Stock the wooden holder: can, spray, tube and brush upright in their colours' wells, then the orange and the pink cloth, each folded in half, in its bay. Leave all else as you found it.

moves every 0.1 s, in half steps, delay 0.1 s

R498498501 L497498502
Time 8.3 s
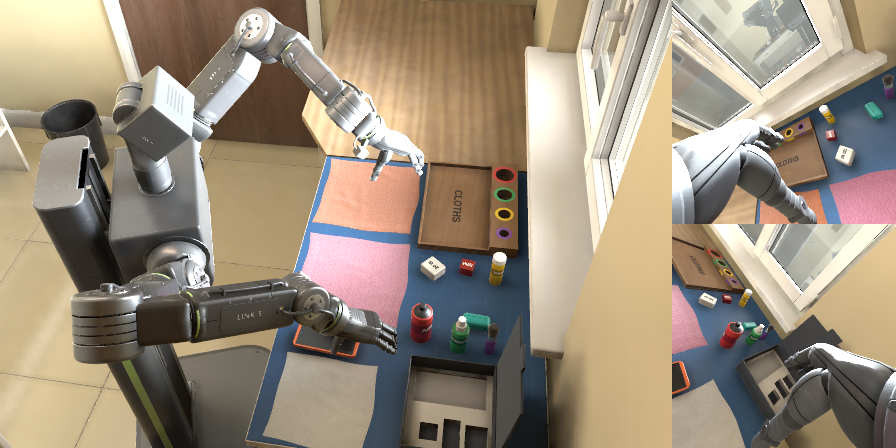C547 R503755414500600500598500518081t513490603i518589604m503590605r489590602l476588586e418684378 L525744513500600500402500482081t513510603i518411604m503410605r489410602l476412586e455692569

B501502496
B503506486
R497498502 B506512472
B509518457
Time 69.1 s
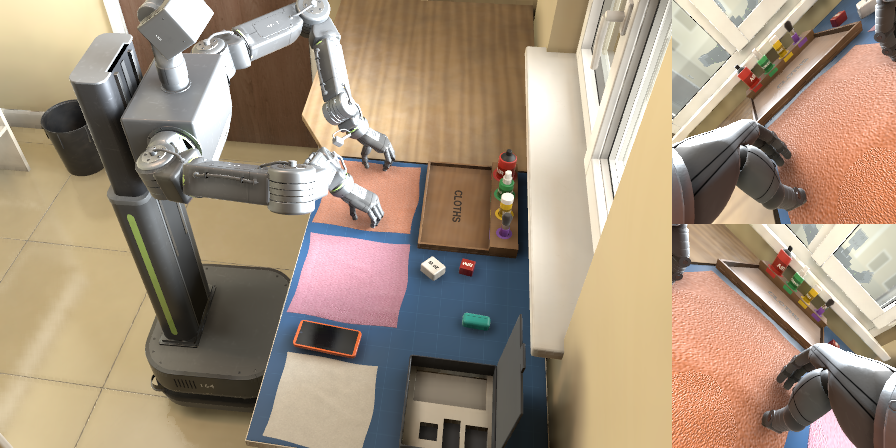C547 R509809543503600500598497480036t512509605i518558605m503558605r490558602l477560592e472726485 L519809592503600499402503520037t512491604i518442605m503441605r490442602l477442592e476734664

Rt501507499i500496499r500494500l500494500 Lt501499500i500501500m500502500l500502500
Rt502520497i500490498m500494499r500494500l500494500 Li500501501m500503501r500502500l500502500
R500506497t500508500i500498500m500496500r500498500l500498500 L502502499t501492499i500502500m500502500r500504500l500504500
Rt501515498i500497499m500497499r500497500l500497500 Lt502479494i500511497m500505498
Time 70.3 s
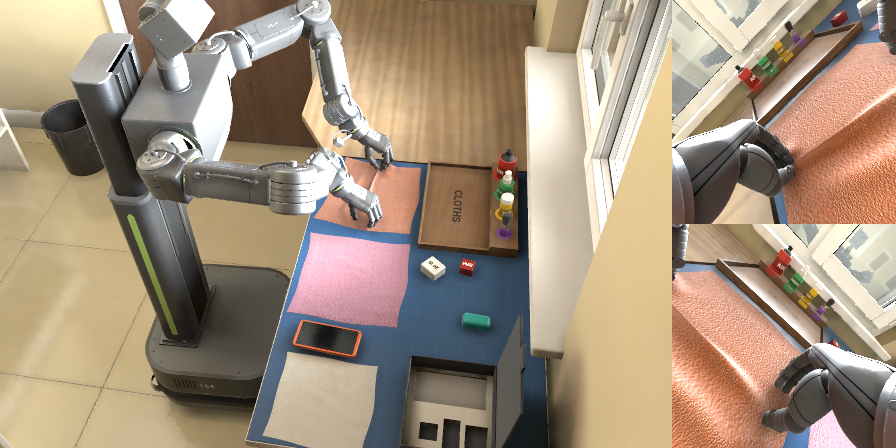C547 R509809543503600500598497480024t512513604i518549604m503551604r490550603l477552592e472726484 L519809592504600499402504520000t514465602i518453605m503452604r490456603l477454592e476735664

Rt500508500i500503502m500501501r500502500l500502500 Lt499502501i499503499r500502499l500502500
Rt501520496i500497499m500498499r500497500l500497500 Lt499503501i499502500r500502500
Rt503530491i499491497m500494498r500497500l500497500 Li500501500l500501500
Rt504534487i499487494m500492497l500496500 Lt500503501m500500501
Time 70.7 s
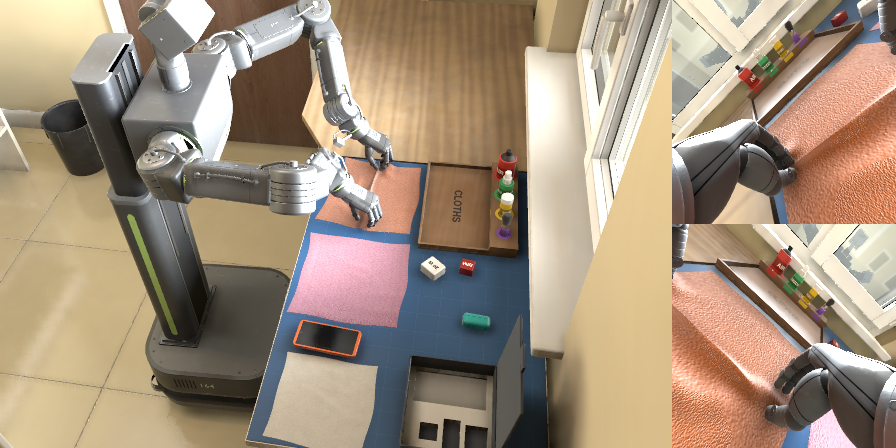C547 R509809543503600500598497480007t513528602i517546603m503549603r489549603l477550592e472726484 L519809592504600499402504520001t513468603i517455605m503454604r490458602l476456592e476735664

Rt500495502i500508502m500505502r500505499l500504500
Rt500497502i500504502m500503502r500503500l500503500
Rt500504500i500499500m500501501r500497500l500498500 Lr500501500l500501500
Rm500499500
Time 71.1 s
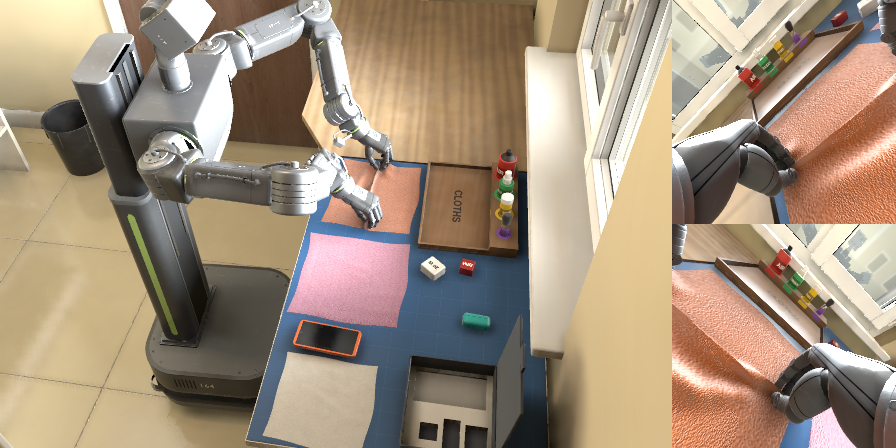C547 R510809543504600499598496480003t514532602i517547604m503548604r489550602l476551592e472726485 L519809592504600499402504520001t513469603i518455605m503454605r490458602l476457592e476735664

Rt500503500i500498500r500495500l501495500 Lt500503501
Rt500499501i500499501m500500501 Li500499501
Rt500497501i500500501r500498500
Rl500498500
Rt500499500i501500500m500499500r500498500 Lt500501500i500501499m500501500
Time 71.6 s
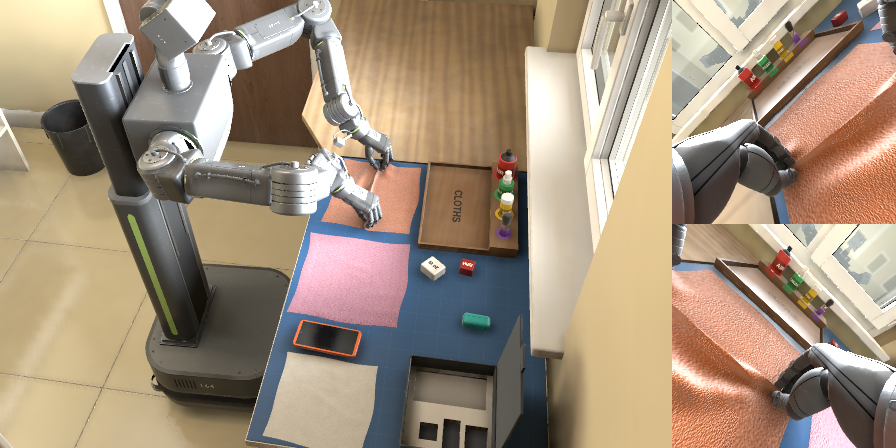C547 R510809543504600499598495480001t513533603i517546604m503548604r489544602l477546592e472726485 L519809592504600499402504520002t513469603i518455605m503454605r490459602l476457592e476735664

R497498500t500504499i500497499m500498500 L497498500t500495499i500504499m500502500l501501500
R497494500t501509497i500494498m500497499 L497494500t501490497i499506498m500503499
R497488500t501510497m500497499 L497488500t501487495i499507497m500504498e500488500
R497480500t501510496i500494498m500497499l500499500 L497482500t501486495i499508497m500504498r500501500l500501500
R497470500r500499500 L499470498
